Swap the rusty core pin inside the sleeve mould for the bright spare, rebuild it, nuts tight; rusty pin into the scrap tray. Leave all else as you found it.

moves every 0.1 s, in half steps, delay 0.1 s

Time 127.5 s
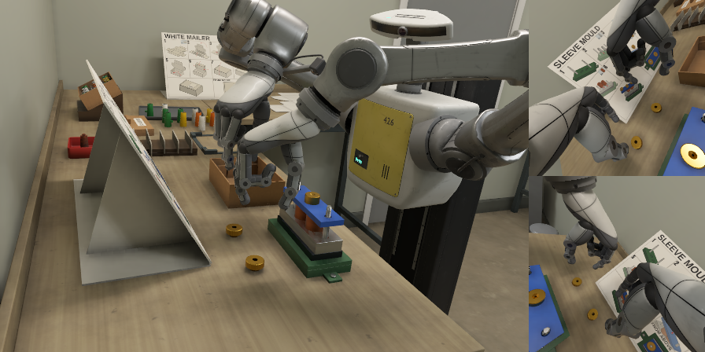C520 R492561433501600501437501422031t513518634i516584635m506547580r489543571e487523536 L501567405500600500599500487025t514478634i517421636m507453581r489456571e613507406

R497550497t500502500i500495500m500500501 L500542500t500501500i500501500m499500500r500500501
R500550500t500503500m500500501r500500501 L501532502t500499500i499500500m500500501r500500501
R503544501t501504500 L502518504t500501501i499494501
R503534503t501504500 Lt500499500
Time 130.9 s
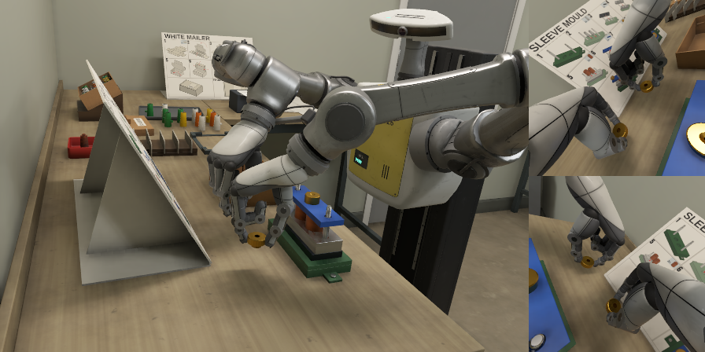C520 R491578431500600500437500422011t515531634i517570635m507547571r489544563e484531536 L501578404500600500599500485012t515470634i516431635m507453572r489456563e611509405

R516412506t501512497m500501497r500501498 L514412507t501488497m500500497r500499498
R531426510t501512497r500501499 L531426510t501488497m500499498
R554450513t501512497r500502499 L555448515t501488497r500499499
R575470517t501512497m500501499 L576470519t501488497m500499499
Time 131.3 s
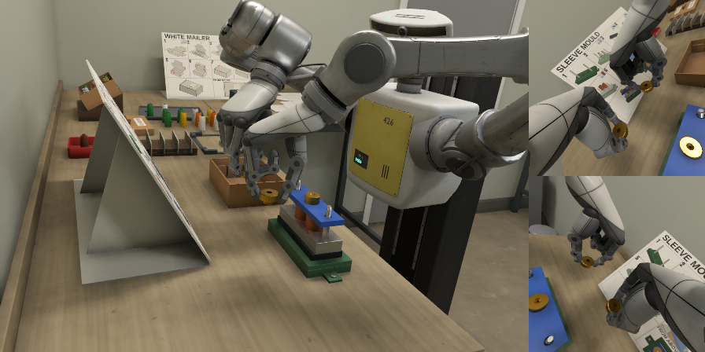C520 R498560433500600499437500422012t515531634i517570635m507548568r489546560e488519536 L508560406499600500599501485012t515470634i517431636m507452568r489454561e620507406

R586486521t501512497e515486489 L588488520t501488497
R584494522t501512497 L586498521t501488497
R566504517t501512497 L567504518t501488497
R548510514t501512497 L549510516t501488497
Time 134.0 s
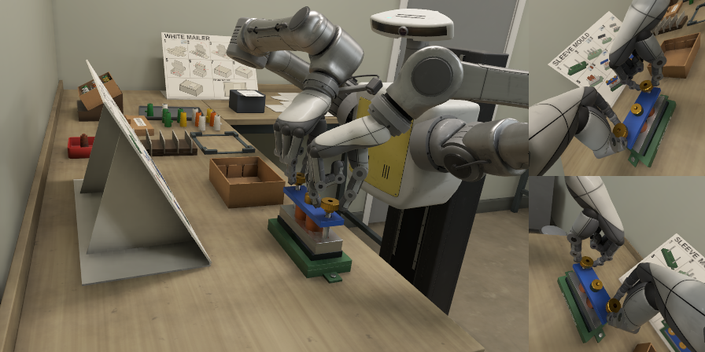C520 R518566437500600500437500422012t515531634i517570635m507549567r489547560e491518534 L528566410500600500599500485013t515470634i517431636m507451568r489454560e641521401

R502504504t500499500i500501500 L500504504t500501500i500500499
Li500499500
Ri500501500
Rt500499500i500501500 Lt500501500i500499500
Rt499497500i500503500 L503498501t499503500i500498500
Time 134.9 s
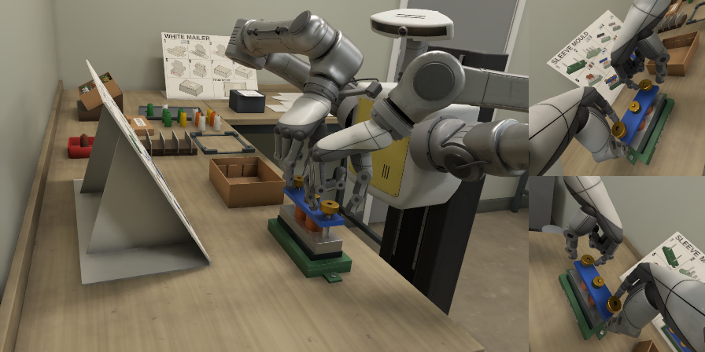C520 R519568440500600500437500422028t514520634i517582636m507547574r489544566e489518536 L532567411500600500599500485029t513480634i516419636m507452573r489456566e644525400

R514498551m500500505r500500504 L548498520m500500506r500500505
R520498539i500496500m500501503r500500503 L542498510m500501505
R527498521i500494500m500500502 L534500492i500508499r500500502
R530498504i501494500m500500501 L523500477i500508499
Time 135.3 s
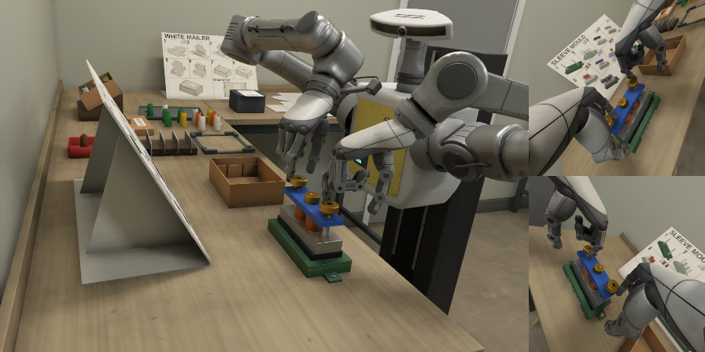C520 R522568449500600499437499423031t513518634i516583636m507547579r489544571e488516540 L540567413499600500599501485031t513481634i517414636m507453580r489456571e651535399

R530500489 L508500468i499506499
R524500476 L491500465
R513500466i501502500 L477500468i498498500
R499500463i501505500 L469500479i498494501
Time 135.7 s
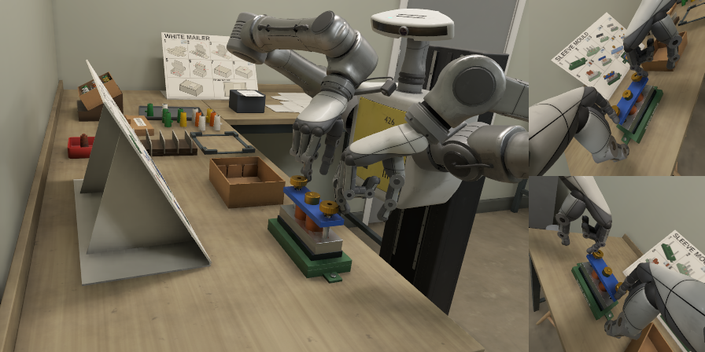C520 R528567444500600500437500423027t513518634i517576635m507547580r489544571e491516535 L540567406500600500599500485025t513481634i517427634m507453580r489456571e650534399

R484502470i500508501 L465500496i498490501
R474502481i499509501 L465500511i498487502
R469500499i498510501 L475500528i499486502
R467498515i498509500 L489498540i500489501
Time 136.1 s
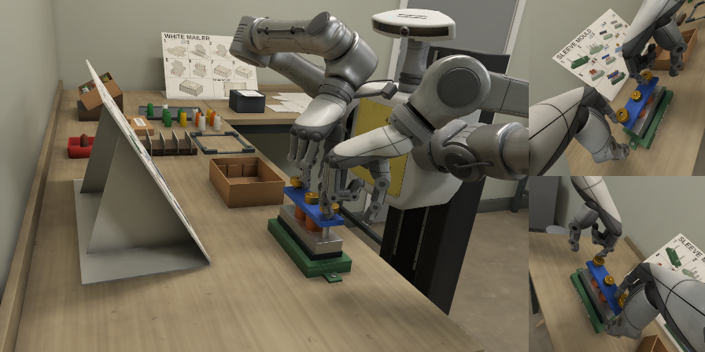C520 R525568439500600500437500422029t513518634i518580635m507547580r489544571e492517532 L534568405500600500599500485029t513481634i515418635m507453580r489456571e646528400

R474498531 L508496542
R487496539i498498499 L522496536i501501500
R502498539i499494500 L533498520i501503500
R514498531i500493500 L536500506i501505500
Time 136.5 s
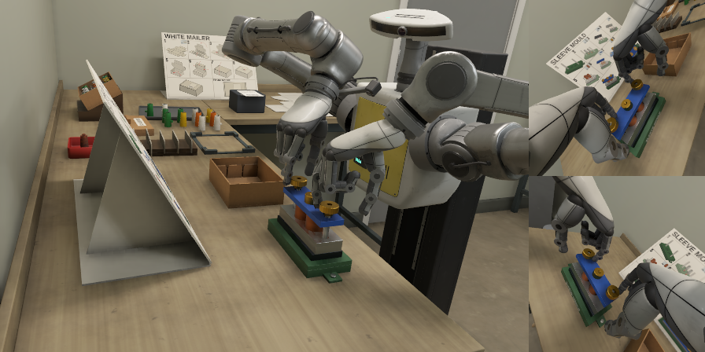C520 R520568446500600499437499422034t513518634i515589635m507547580r489544571e488517539 L537568413500600500599500485034t513481634i516408636m507453580r489456571e648531399

R523498518i501493500 L531500491i501508500e522522501
R528498505i501495500 L523498479i500510499
R530500489i501495500 L508498468i498510499
R526500475 L492500462i498506499
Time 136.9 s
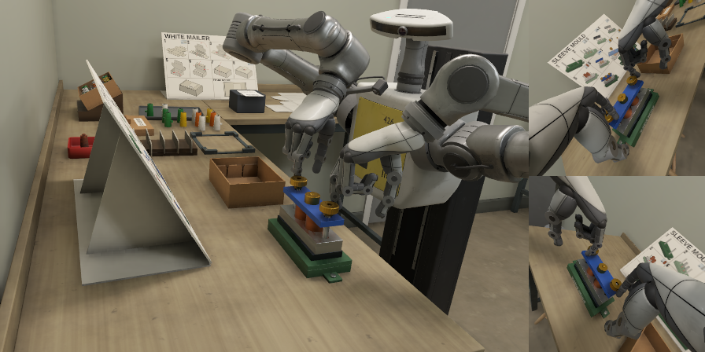C520 R525568449500600499436499423030t513518634i515582635m507547580r489544571e488516539 L541568411500600500599500484030t513481634i519418635m507453580r489456571e652535399

R513502466i501500500 L476502467i498500500
R499502463i501504501 L466500478i498495500
R484502470i501507501 L463500496i497492501
R474500481i500509501 L466500513i498488502
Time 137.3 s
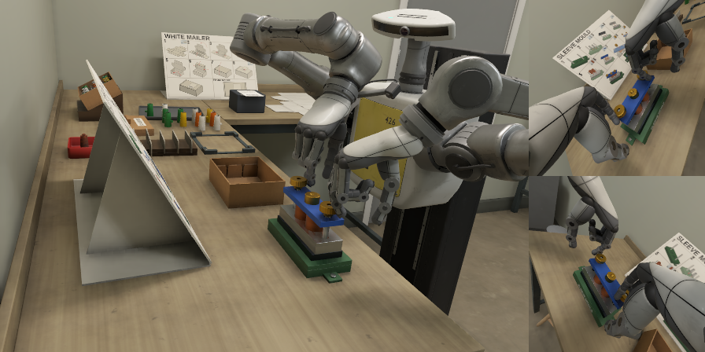C520 R527568440500600500437500422027t513518634i518576635m507547580r489544571e493516533 L536568404500600501599500485025t513481634i516427634m507453580r489456571e647529400

R469500499i499510501 L475500528i499487502
R467498515i498509501 L489498540i499488501
R473498532i498505500 L508496542i501495500
R485496540i498499499 L522496536i502500500
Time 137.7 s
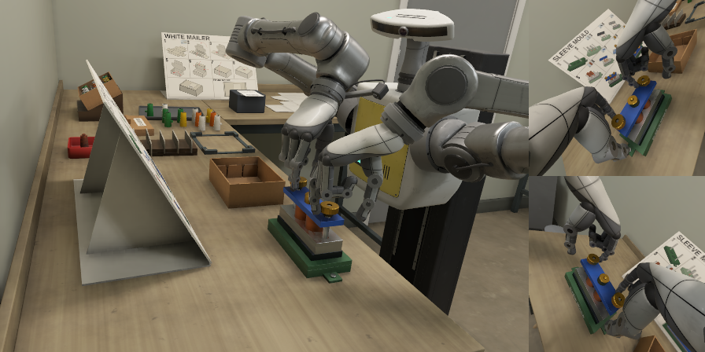C520 R521568441500600500437500422034t513518634i517590636m507547580r489544571e491517534 L533568410500600500599500485033t513481634i514411636m507453580r489456571e645526400

R502498539i499495499 L533498520i502503500
R515498533i500493500 L536500508i501506500
R523500518i500492500 L531500491i500507500
R528498505i501493500 L522498480i500510499
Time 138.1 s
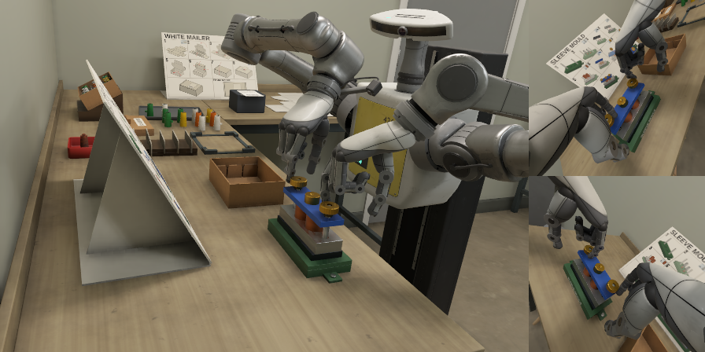C520 R522568449500600499437499423032t513518634i515585635m507547580r489544571e488516540 L540568413500600500599500485033t513481634i518410636m507453580r489456571e651535399

R530500489 L506498469i499509499
R526500475i502497500 L492500462i498506499
R513500466 L478502466i497500500
R499502463i501504501 L466502478i497495501
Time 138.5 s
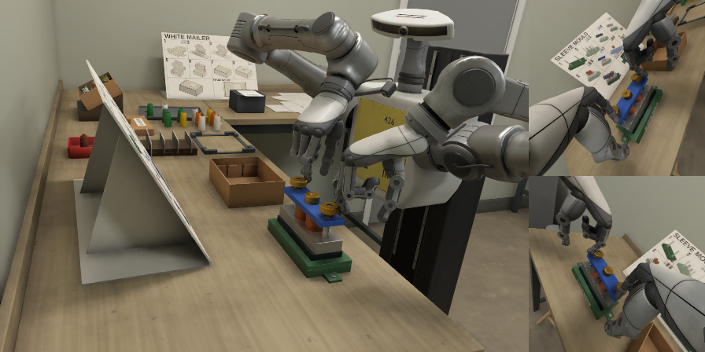C520 R528568444500600500437500423027t513518634i517576635m507547580r489544571e492515535 L540568406500600500599501485025t513481634i518426634m507453580r489456571e650534399

R484502470i500507501 L463500495i497491501
R472500482i499509501 L466500513i498488502
R469500499i499509500 L477498528i499487501
R468498516i498509500 L491498539i500490501
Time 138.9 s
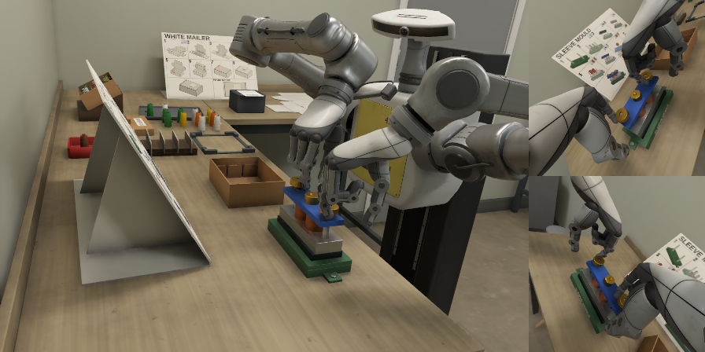C520 R525568439500600500437500422029t513518634i518580635m507547580r489544571e492517533 L534568405500600500599500486029t513481634i515419635m507453580r489456571e646528400

R473498532 L509496544i501496500
R485496540i498498500 L523496538i502501500
R502498539i499494500 L534498522i501504500
R514498531i500493500e490504511 L536500508i501507500
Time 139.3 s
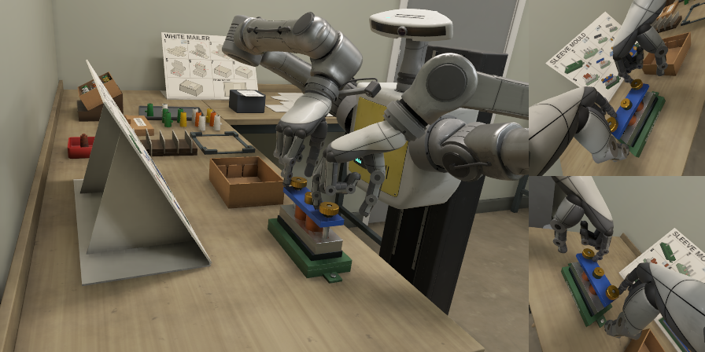C520 R520568445500600499437499422034t513518634i515589635m507547580r489544571e488517538 L536568413500600500599500485034t513481634i516409635m507453580r489456571e647529400

R523500518i500493500 L529498492i501507500
R528500505i501494500 L519498478i500509500
R529500492 L503498468i499507499
R526500475i502497500 L489498461i498504499
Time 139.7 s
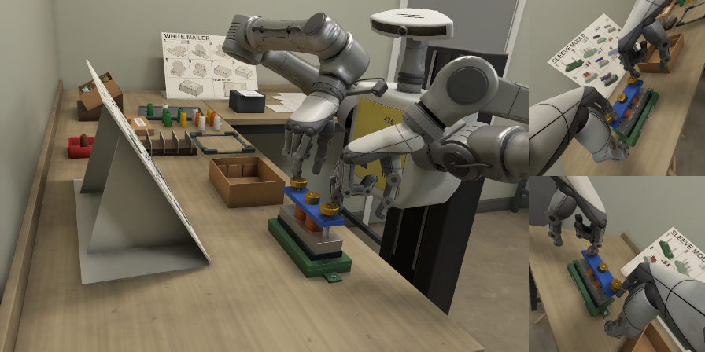C520 R525568448500600499436499423029t513518634i515580635m507547580r489544571e489516538 L541568410500600500599500484028t513481634i518422635m507453580r489456571e652536399

R515500465 L476500465
R499502463i501504501 L467502475i497493501
R484502470i500507501 L464502494i497490502
R471500480i500509501 L464500514i498488502
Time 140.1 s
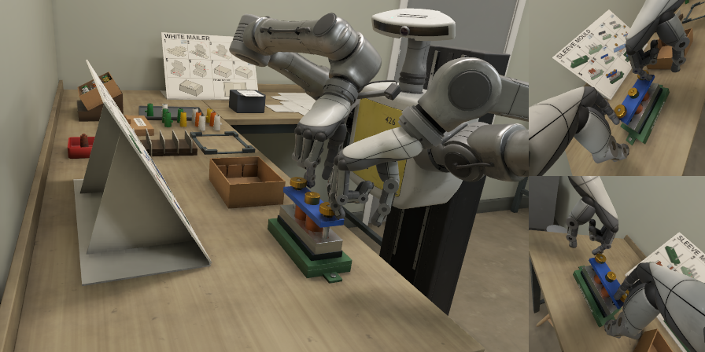C520 R528568441500600500437500422027t513518634i517575635m507547580r489544571e492516533 L537568404500600501599500485026t513481634i516425634m507453580r489456571e649531399

R458498490i499510501 L465498529i499490501
R452498495i498510500 L469496538i500493500
R467498499 L480496529i501499500
Ri499499500 Li501503500
